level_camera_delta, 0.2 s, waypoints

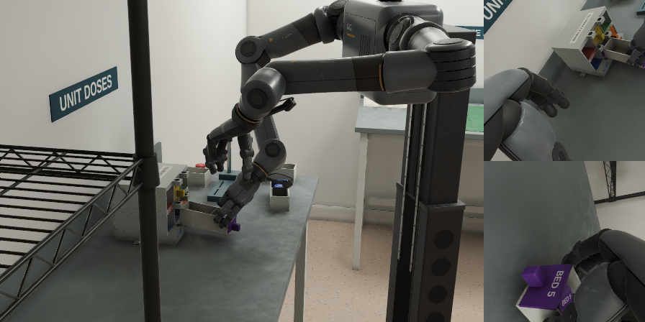R -43 709 1648, -55 81 21, -36 -1 -93, 52, tips 17 12 124, 27 80 125, 6 81 125, -14 42 57. L -23 461 1326, 0 100 -1, 73 -1 -68, 72, tips 17 -2 124, 28 -91 125, 6 -91 124, -13 -40 66. Base. Camera 771, 0 31 95, 100 0 0

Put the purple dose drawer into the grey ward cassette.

R494493503498500496486t502525496i499487498m500487497r500500500 L500500500500500500501t500500500i500500500m500500500r500500500 B500500500
